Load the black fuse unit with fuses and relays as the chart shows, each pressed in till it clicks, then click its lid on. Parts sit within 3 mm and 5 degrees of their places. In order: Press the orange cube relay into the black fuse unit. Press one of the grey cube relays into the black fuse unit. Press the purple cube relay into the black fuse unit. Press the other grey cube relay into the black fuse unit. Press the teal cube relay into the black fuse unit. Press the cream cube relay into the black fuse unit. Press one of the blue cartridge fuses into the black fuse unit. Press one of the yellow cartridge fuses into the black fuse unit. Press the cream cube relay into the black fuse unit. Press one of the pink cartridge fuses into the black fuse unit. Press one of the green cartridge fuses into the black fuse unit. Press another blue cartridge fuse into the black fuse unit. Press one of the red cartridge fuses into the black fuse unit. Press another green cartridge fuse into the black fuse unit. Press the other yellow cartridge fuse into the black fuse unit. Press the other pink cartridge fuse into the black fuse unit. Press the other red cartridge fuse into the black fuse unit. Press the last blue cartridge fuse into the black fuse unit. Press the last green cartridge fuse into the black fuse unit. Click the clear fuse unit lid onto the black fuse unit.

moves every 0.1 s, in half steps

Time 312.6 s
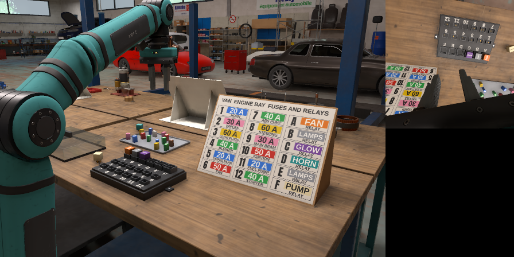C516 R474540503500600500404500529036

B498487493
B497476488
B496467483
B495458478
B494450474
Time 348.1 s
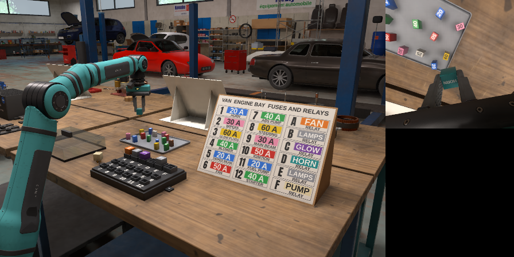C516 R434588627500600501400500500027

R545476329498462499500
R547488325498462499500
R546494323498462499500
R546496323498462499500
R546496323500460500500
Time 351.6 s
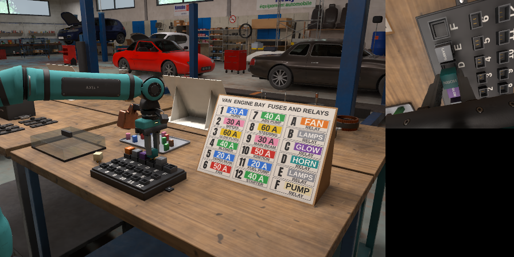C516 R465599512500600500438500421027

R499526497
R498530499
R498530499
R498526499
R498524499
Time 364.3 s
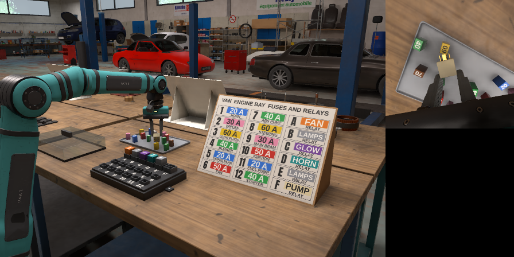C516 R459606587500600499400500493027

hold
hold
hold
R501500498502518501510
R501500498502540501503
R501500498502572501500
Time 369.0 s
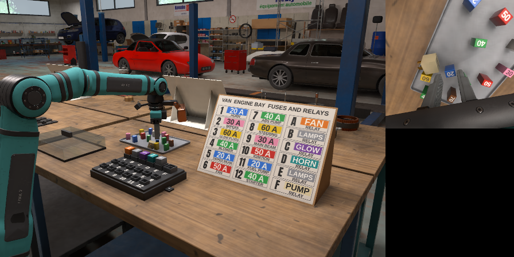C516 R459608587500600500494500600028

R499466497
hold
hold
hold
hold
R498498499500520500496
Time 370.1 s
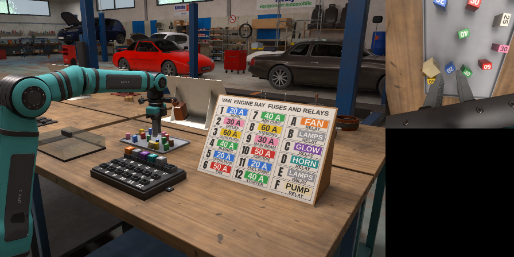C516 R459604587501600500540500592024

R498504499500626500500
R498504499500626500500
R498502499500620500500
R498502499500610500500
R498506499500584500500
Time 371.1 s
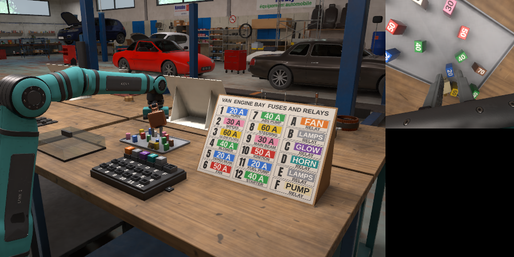C516 R459607587501600500600499506024

hold
R499498497
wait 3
R500498496
hold
hold
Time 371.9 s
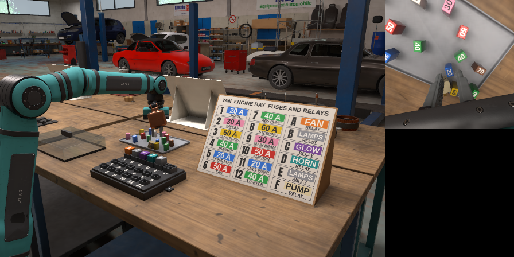C516 R459607586501600500600499506024

hold
hold
R499516502
R498532504499500502500
R498542504
R497538501
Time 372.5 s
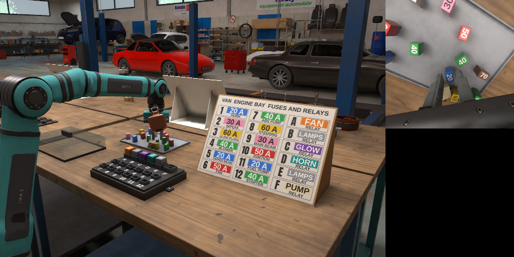C516 R459612587500600500600500506024

R499524497
R499512497
hold
R499500497500502500476
hold
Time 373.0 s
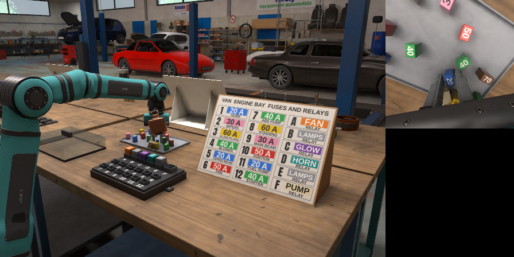C516 R459614587500600500600500506014

hold
hold
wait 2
R497468496
R495438491500496500500
R485400466500488500500
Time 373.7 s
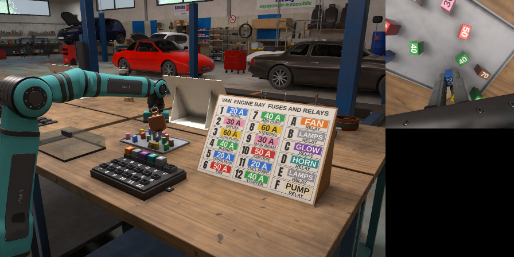C516 R459609586500600499600500506013

R471384435500476500500
R454392396503464499500
R441416366501454498500
R433448347500448500500
R428474338498444499500
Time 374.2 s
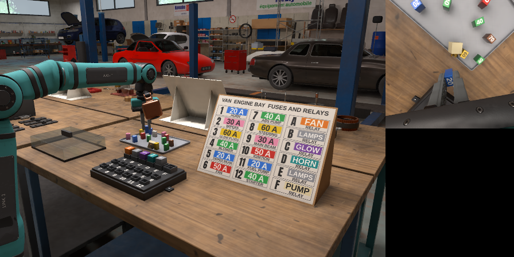C516 R449592564500600500595500533013

R428490334498442499500
R426496333498442499500
R427502331498442499500
R427510335498442499500
R433524351498448499500
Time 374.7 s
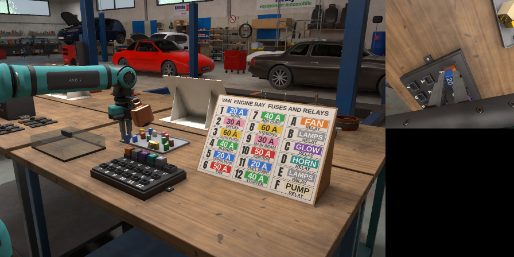C516 R435593532500600500574499567013

R442536373498456499500
R461544413498470499500
R476542451
R490530480
hold
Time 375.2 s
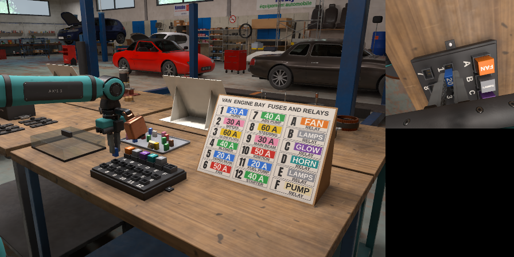C516 R429600518501600500562500578013

R497506496500498500500
hold
R499498497
hold
R498498499
R498504499
R497510501
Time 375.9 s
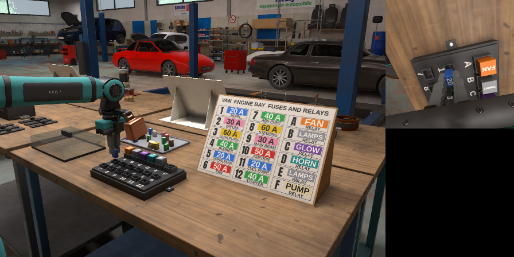C516 R429601518501600500562500579013

R498518499
R498524499
R498528499
R498530499
R499528497
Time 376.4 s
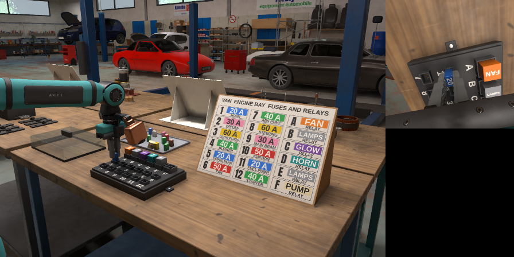C516 R429605518501600500562500579013

R499526497
R499524497
R499516497
R499506497
R499498497
R499496497
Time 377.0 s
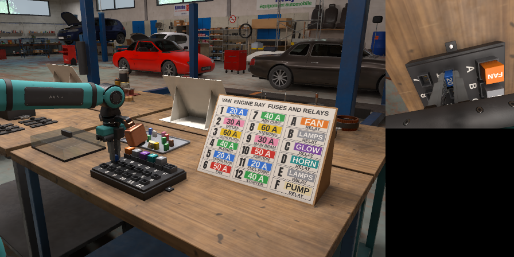C516 R429607518501600500562500579013

hold
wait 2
R499498497500500500510
R499500497500500500509
hold
hold
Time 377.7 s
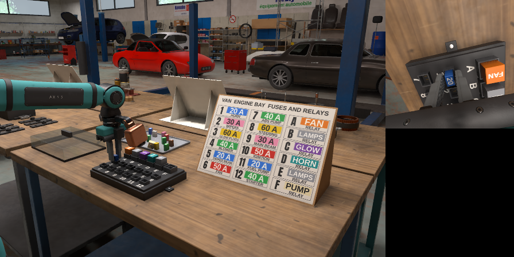C516 R429607518501600500562500579022

R498496499
R498490499
R500470500
R504450506500500500508
R521436536500498500500
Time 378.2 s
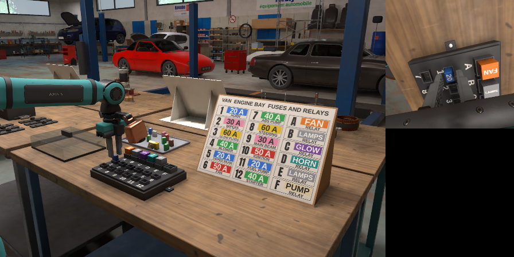C516 R429602519501600500562500579030

R540438570500494500500
R564452609500490500500
R578468634499486502500
R587482649500486500500
R591492655502486501500
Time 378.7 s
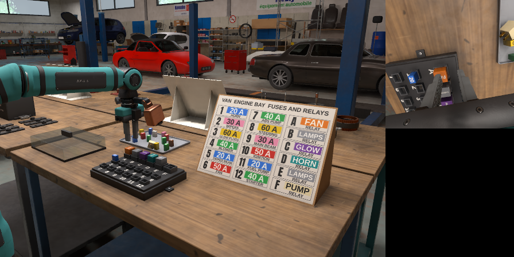C516 R443594542500600499556501583030

R591504655502486501500
R590516653502484501500
R580536639502486501500
R570554619503488499500
R548562582
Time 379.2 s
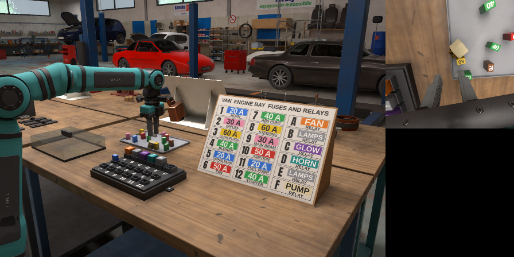C516 R459600569500600499548501588030

R527558546
R511538519
R502520505
hold
hold
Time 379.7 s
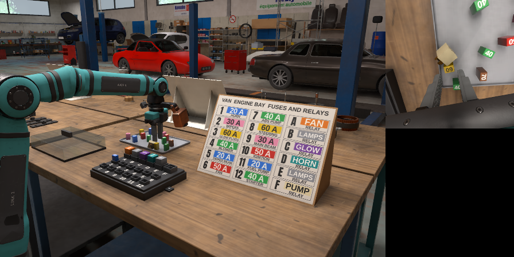C516 R461607573500600500547500588030

hold
hold
R499516497
R498532499
R498542499
R498540499
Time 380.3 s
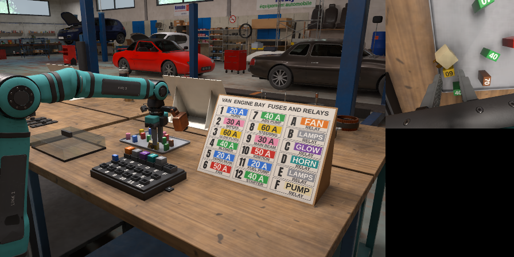C516 R461612574500600500547500588030

R498526499
hold
hold
R498498499500500500470
hold
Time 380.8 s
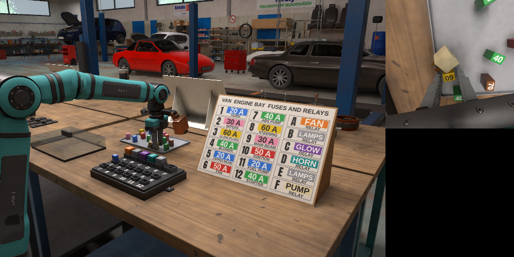C516 R461614574500600500547500588021

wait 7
R500498500
hold
hold
R499470497
R501438494
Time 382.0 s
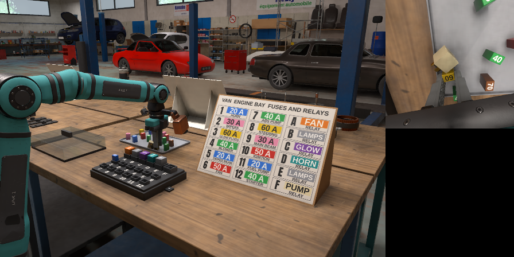C516 R461614574500600500547500588019

R510398474
R522378448
R542390411
R557416379498498499500
R556452352498486499500
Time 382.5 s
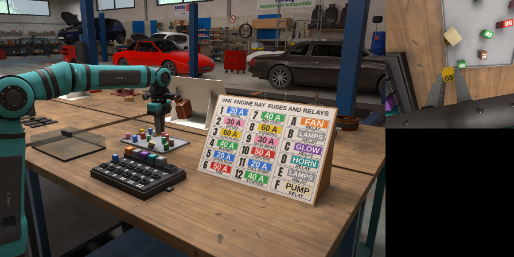C516 R467594563500600501547500588019

R543476337498470499500
R508490332498442499500
R475496336498414499500
R440498350498392499500
R417500366498380499500
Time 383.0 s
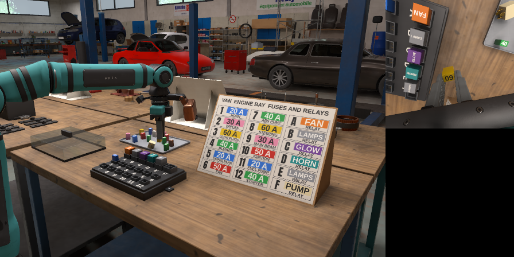C516 R468592531500600500508500600019

R403504382500374500500
R398510392500374500500
R406522405500384500500
R418536420500402500500
R444544445500432500500
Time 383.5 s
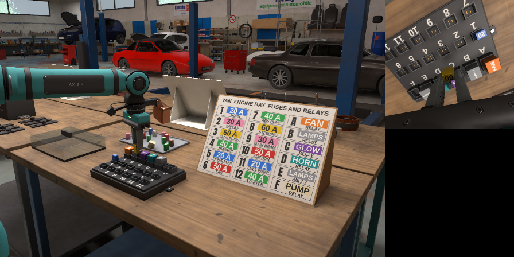C516 R450595511500600500433500574019

R468542469
R486530487500484500500
hold
hold
hold
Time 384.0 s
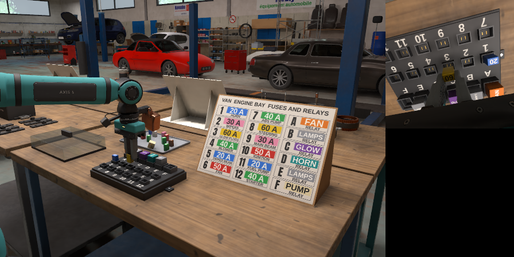C516 R447601507500600500422500562019

hold
R498504499
R498512499500498500500
R498520499
R499524497
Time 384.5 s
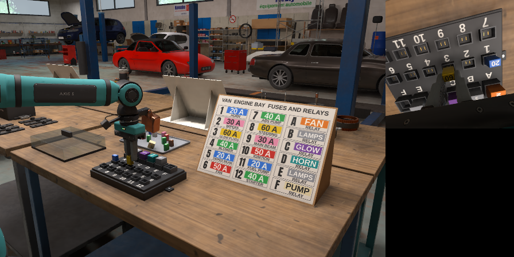C516 R447603507500600500421500562019

R499526497
R499528497
R498528499
R498528499
hold
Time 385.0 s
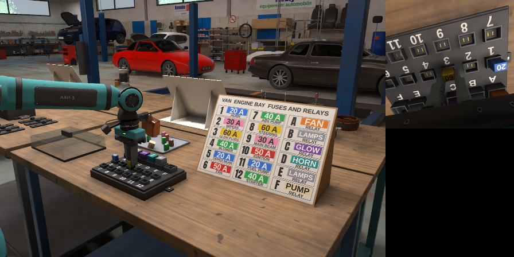C516 R447607507500600500421500561019

R498516499
R498504499
R498496499
R498492499
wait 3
R498496499500500500510
